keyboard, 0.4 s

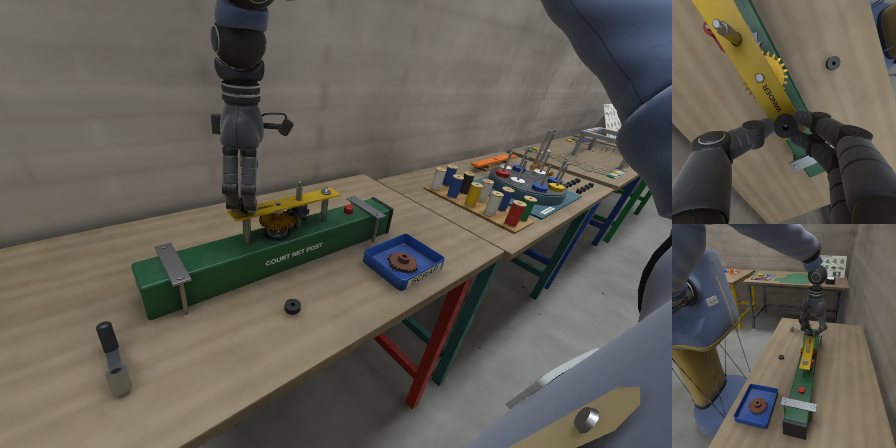R -143 290 552, 0 100 0, 9 0 -100, 21, tips 0 -23 176, 15 21 177, -15 20 177. Camera 472, 6 51 86, 99 -11 0

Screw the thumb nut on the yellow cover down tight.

> d2 e42 x14
